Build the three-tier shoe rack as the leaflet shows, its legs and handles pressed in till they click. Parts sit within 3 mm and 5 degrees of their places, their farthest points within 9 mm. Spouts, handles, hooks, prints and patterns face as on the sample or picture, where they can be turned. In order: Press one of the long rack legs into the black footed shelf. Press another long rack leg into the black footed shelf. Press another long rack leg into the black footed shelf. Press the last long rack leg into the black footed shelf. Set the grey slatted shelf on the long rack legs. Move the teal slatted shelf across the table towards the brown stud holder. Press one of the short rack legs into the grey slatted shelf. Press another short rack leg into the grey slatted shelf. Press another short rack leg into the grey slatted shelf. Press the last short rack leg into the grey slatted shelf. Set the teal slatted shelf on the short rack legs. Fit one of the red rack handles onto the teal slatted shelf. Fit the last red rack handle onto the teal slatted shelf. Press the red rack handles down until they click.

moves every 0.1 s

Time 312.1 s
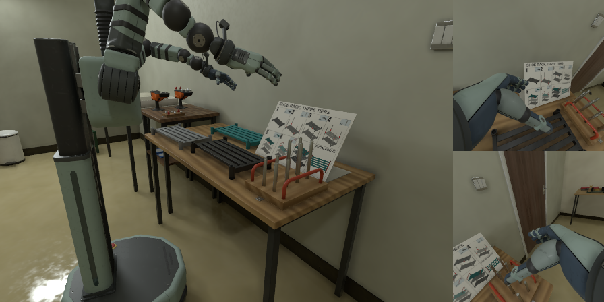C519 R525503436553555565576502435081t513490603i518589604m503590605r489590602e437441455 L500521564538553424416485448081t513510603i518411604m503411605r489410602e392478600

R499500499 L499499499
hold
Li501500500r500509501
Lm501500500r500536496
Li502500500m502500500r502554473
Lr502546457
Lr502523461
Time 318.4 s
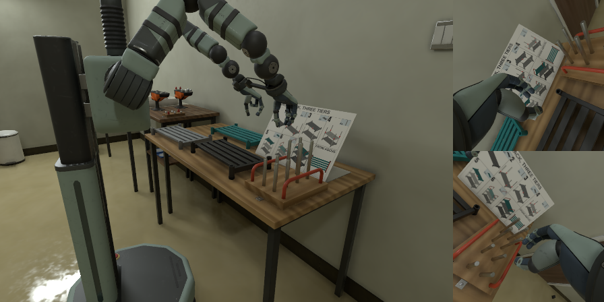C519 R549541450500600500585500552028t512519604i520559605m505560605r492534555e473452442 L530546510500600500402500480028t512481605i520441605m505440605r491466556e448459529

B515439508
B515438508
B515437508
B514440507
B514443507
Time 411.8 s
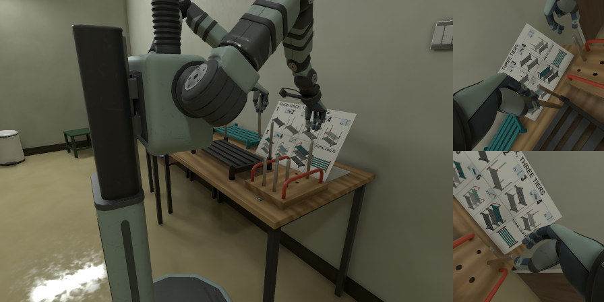C519 R579550471500600500577500563028t513519604i520560605m505560605r492534555e535459404 L534541506500600500406500467004t512471605i520457606m505452605r492465548e456447501

hold
hold
R500499498
L500499498
R500500498
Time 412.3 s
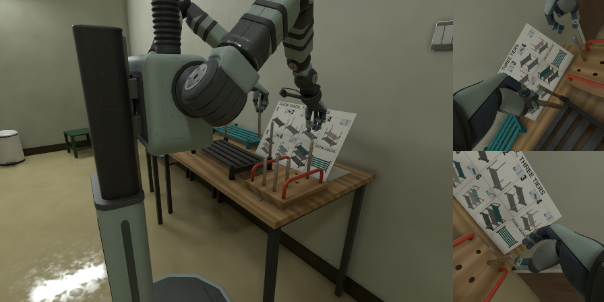C519 R579550470500600500577500563028t513519604i520560605m505560605r492534555e535458404 L534541506500600500406500467004t511470605i520457606m505451605r492464547e456447501

hold
hold
hold
R501511498501501500500
R503524498
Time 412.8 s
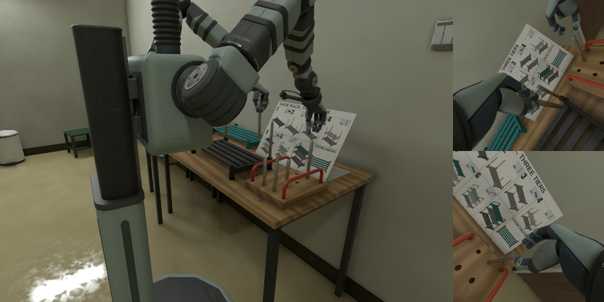C519 R579553470500600500578500563028t513519604i520560605m505560605r492534555e536459405 L534541506500600500406500467004t511470605i520457606m505451605r492464547e456447501

R502535498
R502539498t500501500i500498500m500499500
R500538498t500504500i500495500m500495500
R499533499
R498525499t500504500i500495500m500495500
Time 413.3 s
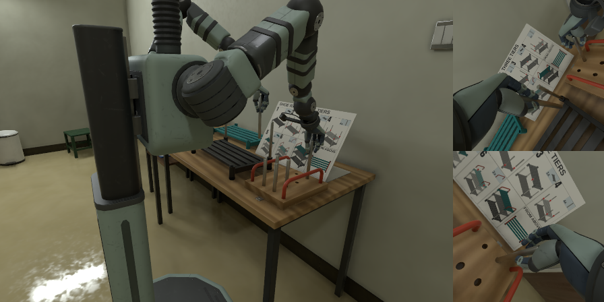C519 R580571470500600500578500563022t513521604i520556605m505556605r492534555e542470411 L535541506500600500406500467004t511470605i520457606m505451605r492464547e456447501

R499518499t500503500i500495500m500495500
R499510499t500503500i500495500m500495500
Rt500503500i500495500m500495500
Rt500503500i500495500m500495500
Rt500503500i500495500m500495500
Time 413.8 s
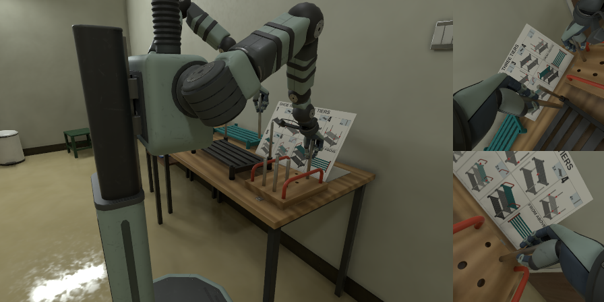C519 R580576470500600500578500563010t513526604i520548605m505549605r492534555e543474413 L535541506500600500406500467004t511470605i520457606m505451605r492464547e456447501

Rt500503500i500494500m500495500
Rt500500501i499494500m500499500
Rt500502499i499499499m500499499 Lt503490497i500500499m500505498
Rt500507498i499498498m500497498r500500499
Rt501509497r500500497
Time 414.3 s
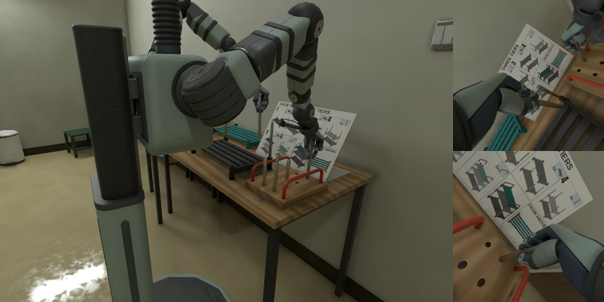C519 R580576470500600500578500563006t513527604i520544605m505547605r492534555e543474413 L535541506500600500406500467004t512471605i520457606m505451605r492464547e456447501

Ri499497499m500495498
hold
Rt500507498r500500498
R500497499r500500498
R500488499r500500498 L501498501
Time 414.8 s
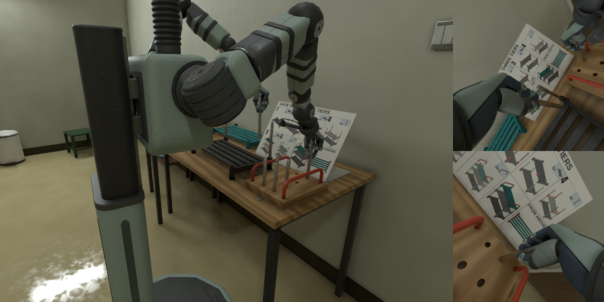C519 R580575470500600500578500563005t513528604i519544605m505547605r492534551e543474412 L535541506500600500406500467004t512471605i520457606m505452605r492464547e456447501

R500476499 L503497503
R499464499t499507498r500500498 L505497504
R499457499 L506496504
R500453498 L506496504
R501454496i500498499r500501499 L505496505
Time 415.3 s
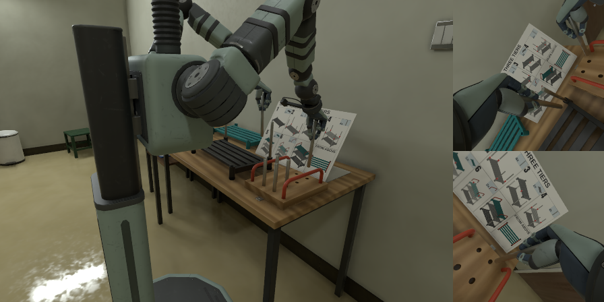C519 R580555470500600500578500563005t513528604i519544605m505547605r492534549e538462406 L538539509500600500406500467004t512471605i520457606m505452605r492464547e457448501

R503459492 L505497505
R505467488 L505497504
R506476484 L505497503
R506484483r500501499 L504497503
R504492489 L502498501
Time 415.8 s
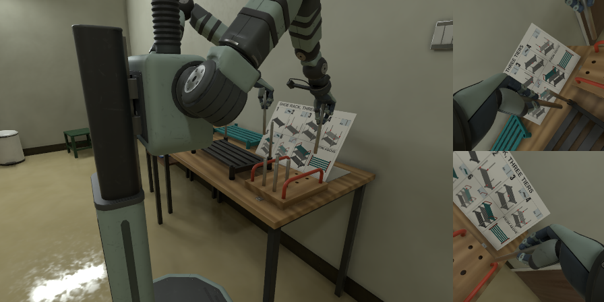C519 R583541463500600501578500563005t513528604i520544605m505547605r492535548e534454397 L540538511500600500406500467004t512471605i520457606m505452605r492464547e459449502

hold
hold
hold
hold
B496504502
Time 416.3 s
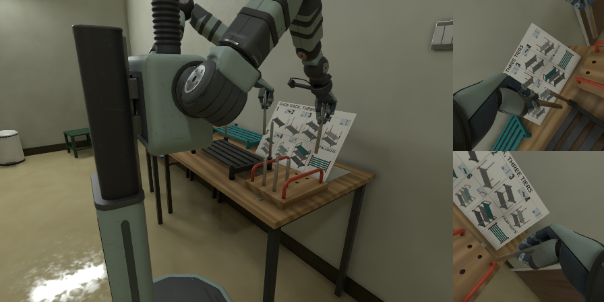C519 R583541463500600500578500563005t513528604i520544605m505547605r492536547e534454396 L540538511500600500406500467004t512470605i520457606m505451605r492464547e459449502

B489512505
B481521508
B473528512
B466535515
B461541518
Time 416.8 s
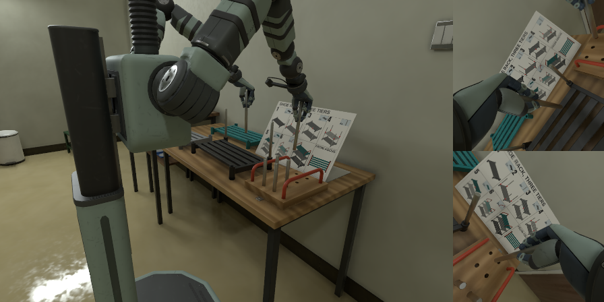C519 R562541474500600501575500566005t513528604i520544605m505547605r492536547e518453403 L518538520500600500407500463004t512470605i520457606m505451605r492464547e439448507

R498499499 B458544519
B454547520
B453548521
Lt501490497i499501499 B454547521
Lt501489497i499501499 B455546520
